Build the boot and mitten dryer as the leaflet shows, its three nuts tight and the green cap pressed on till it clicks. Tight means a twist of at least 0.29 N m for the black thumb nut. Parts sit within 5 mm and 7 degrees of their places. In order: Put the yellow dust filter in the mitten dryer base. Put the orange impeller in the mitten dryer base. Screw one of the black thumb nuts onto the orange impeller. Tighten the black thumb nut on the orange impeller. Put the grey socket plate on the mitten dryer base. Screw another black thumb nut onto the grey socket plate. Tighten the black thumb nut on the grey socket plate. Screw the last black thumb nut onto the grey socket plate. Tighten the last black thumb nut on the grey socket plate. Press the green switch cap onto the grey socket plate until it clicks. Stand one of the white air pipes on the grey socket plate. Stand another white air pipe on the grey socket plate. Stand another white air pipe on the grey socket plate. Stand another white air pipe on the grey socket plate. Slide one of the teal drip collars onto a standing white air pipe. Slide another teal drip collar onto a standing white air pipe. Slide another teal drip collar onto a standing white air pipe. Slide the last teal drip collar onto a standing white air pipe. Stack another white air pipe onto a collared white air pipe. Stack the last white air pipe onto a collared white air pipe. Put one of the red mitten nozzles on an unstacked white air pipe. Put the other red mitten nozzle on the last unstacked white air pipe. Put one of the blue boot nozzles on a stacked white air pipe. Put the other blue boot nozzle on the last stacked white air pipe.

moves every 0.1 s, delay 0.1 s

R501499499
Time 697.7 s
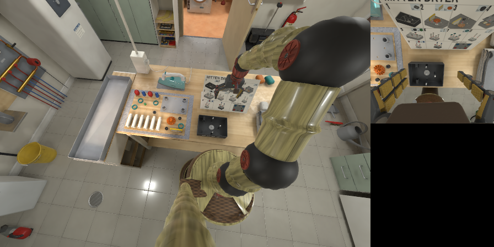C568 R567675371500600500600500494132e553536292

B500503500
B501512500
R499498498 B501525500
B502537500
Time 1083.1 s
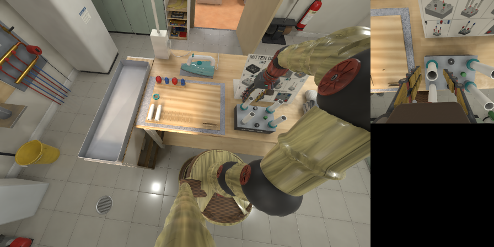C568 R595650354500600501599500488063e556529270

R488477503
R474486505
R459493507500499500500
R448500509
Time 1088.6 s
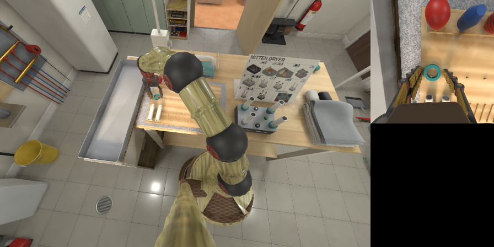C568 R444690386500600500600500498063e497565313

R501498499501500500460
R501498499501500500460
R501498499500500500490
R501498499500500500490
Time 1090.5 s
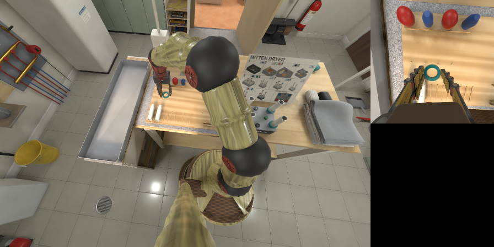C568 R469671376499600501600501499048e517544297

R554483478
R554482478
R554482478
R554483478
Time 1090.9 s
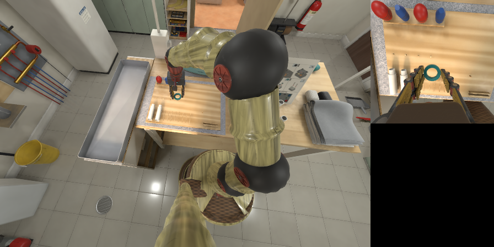C568 R490665368499600501600501498048e528536285

R554483478
R554483479
R554483479
R554483479
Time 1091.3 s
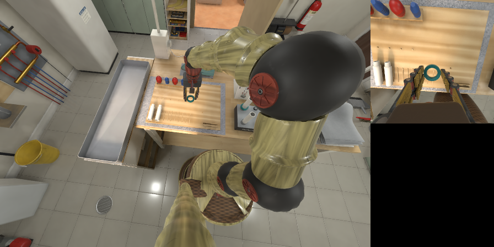C568 R509659361499600501600501499048e536532276

R554482478
R554482478
R554483479
R554483479
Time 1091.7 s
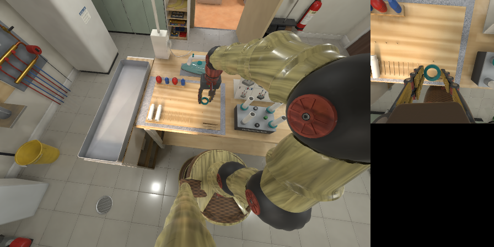C568 R532652351499600501600501499048e544527260

R555483479
R555483478
R555483478
R554483479
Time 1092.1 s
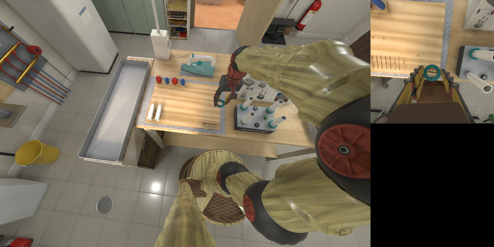C568 R553646343499600501600501499048e545526249

R555484479
R555486479
R555488478
R552491479
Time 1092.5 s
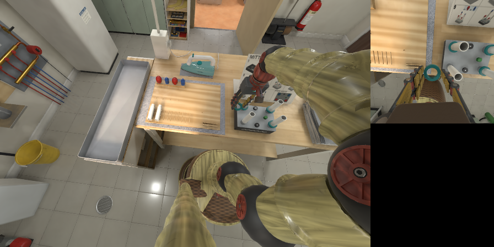C568 R572641336499600501600501499048e545526245

R544497483
R533503487
R520510492
R510513496
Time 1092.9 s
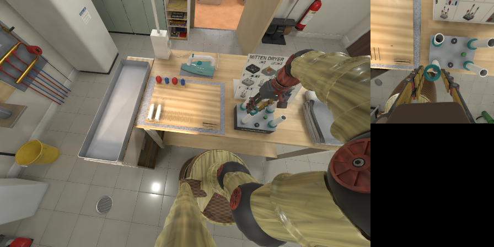C568 R590640328499600501600501498048e545526246

R503510498
hold
R500499499
hold
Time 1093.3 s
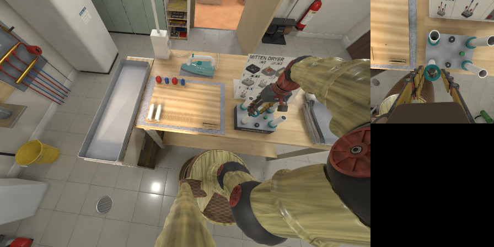C568 R591644328500600500600500498048e545526247

hold
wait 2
R500499499
R499500499
hold
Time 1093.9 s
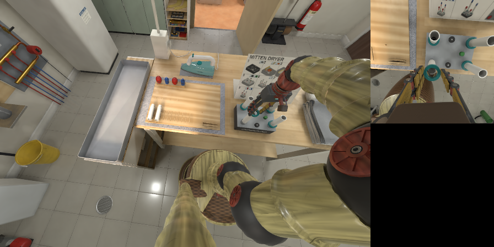C568 R591644328500600500600500498048e545526247

R500499499
hold
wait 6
R500503499
R500508499
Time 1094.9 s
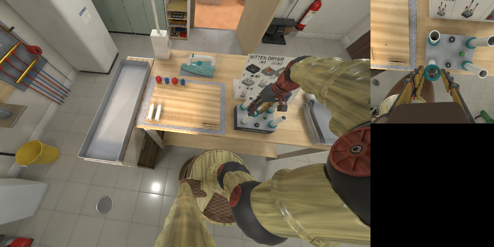C568 R591644328500600500600500498048e546526247

R500510498
R500508498501500500500
R500504499
hold
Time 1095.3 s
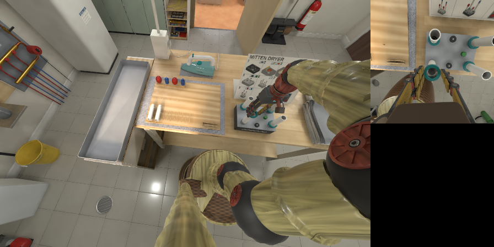C568 R591648328500600501600500499048e546526249

hold
R500507499
R500517499
R500526499
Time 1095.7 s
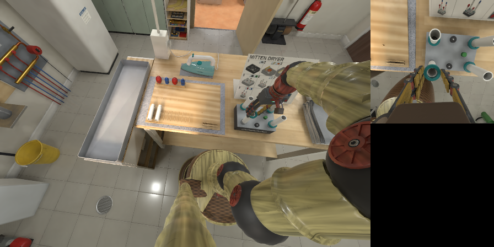C568 R591650328500600501600500498048e547527251

R500528499
R500529499
R500529498
R500527498
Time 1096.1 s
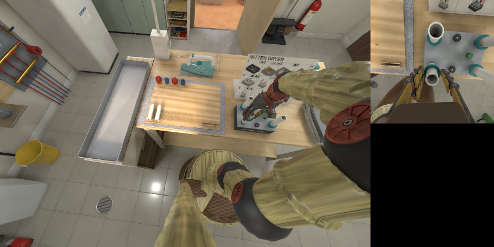C568 R591662328500600501600500498048e551529257

R500523498
R500516499
R500511499
R500505499
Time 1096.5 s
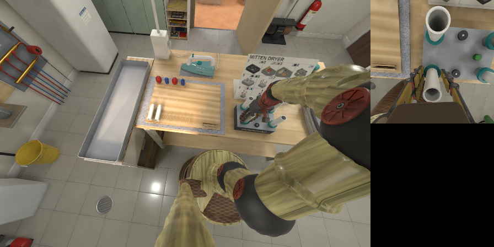C568 R591671328500600501600500498048e553530261

hold
hold
R500499498500500500515
hold
hold
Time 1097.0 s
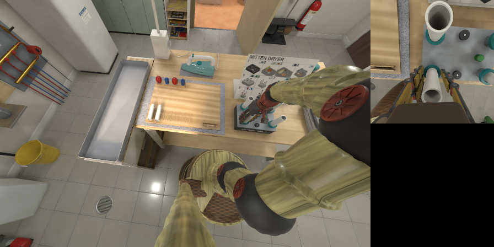C568 R591672328500600501600500498048e554530261

Re504498506
hold
hold
hold
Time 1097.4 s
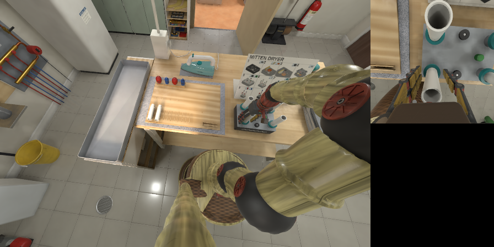C568 R591672328500600501600500498063e554530262

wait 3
R500487499
R500473499
R500456500
R500449499
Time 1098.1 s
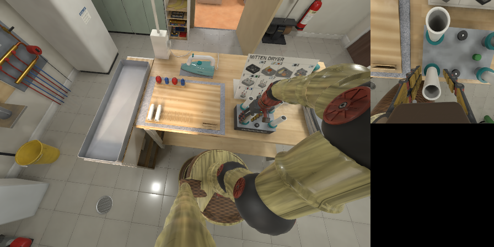C568 R591668328500600501600500498063e552529259

R500449499
R499457499499500500475
R493469501
R483479503
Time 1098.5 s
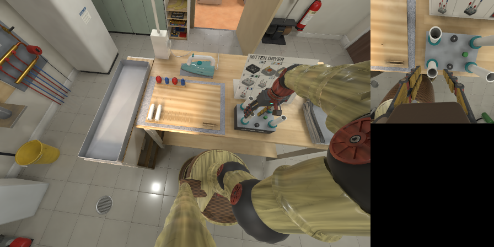C568 R591647328501600501600499498063e546526248

R466488504500501501500
R452494505
R443501505501501501500
R441505506502501500500
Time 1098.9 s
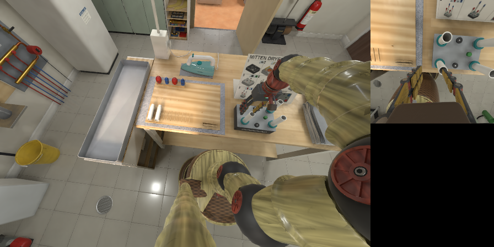C568 R576643330501600501600499497051e543526242

R441508506502501501500
R441509507502501501500
R441511507502502502500
R441511507502502502500
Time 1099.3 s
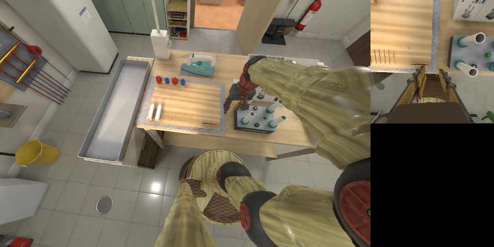C568 R553647333503600503600497496038e545526241

R441511507502501502500
R441511507502501502500
R441511506502501502500
R442510506502501502500
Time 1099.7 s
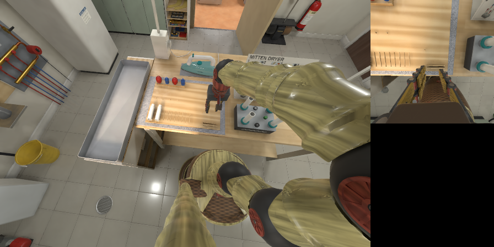C568 R529652337503600505600497493038e545526248

R442510507502501502500
R442511507502502502500
R441511507
R441511507502501502500
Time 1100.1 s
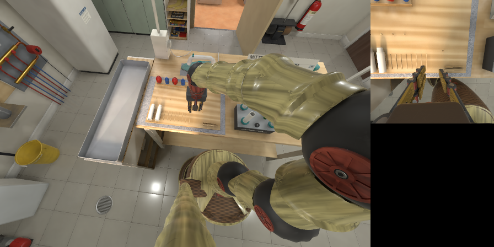C568 R506656340503600508600497491038e539528258

R441511507502501502500
R442511507502502502500
R442512506
R442513507502501502500
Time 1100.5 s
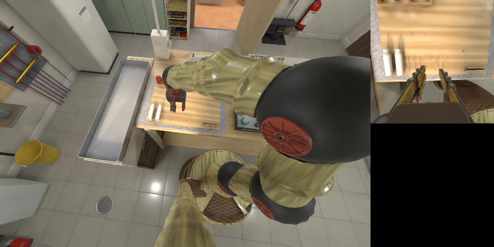C568 R482661343503599510599498489038e528531269

R443515507502501502500
R445517506502501502500
R452520505
R461522504
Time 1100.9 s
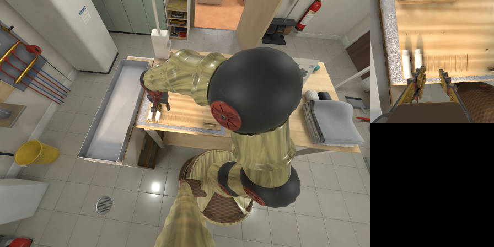C568 R460668345503599511599498487038e515537277

R477522503
R490519501
R499511500
hold
